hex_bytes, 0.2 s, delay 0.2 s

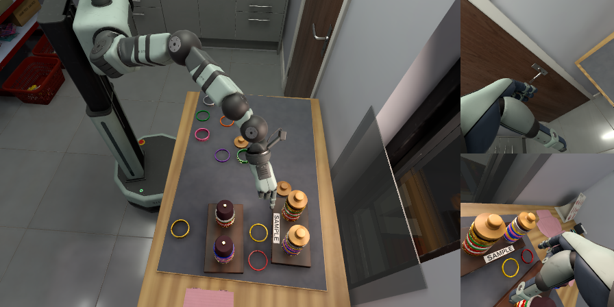R 109 703 343, 4 100 0, 26 -1 -96, 58, tips 12 -9 104, 12 87 105, 6 36 62, -9 34 55. L -2 462 1038, 0 100 -1, -98 0 -18, 81, tips 13 10 103, 18 -89 104, 3 -89 105, -11 -90 102. Base. Camera 893, 1 83 56, 100 -1 0

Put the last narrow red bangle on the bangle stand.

7FA82981C80A80480047C8008008008008008008008008008008008008348027FF8027F58000008008008008008008008008008008008008007915C67FC
